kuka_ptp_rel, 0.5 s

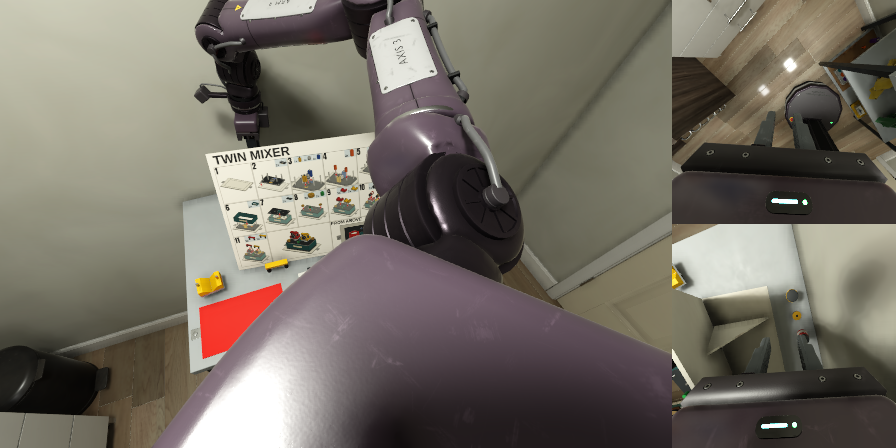R joints 115 60 -132 72 -70 19 68, 529 -479 197, 6 4 -100, 56 -83 -1, 38. L joints 118 77 -124 131 -81 1 -36, 341 301 192, 0 0 -100, 1 -100 0, 24. Torso joints 838. Base. Head -63 55. Camera 88 -65 688, 26 -51 -82, -89 -46 0

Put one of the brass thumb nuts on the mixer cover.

R: PTP_REL {A1 -13.30, A2 -1.54, A3 5.70, A4 -6.11, A5 6.28, A6 -2.17, A7 19.11}
L: PTP_REL {A1 0.22, A2 0.05, A3 0.14, A4 0.13, A5 -0.25, A6 0.22, A7 0.09}
SET_torso({t1 -1.5})
